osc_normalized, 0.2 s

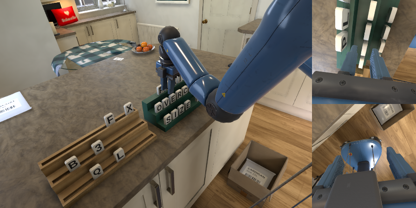R 446 -120 116, 4 1 -100, 0 -100 -1, 94. L 548 282 153, 10 4 -99, -90 -43 -10, 30. Base. Camera -85 509 549, 79 -21 -57, -31 -95 -8

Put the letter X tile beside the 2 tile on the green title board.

[0.000, 0.000, 0.000, 0.000, 0.000, 0.000, -1.00, -0.056, 0.336, 0.077, 0.021, -0.045, -0.001, 0.37, 0.000, 0.000, 0.000]
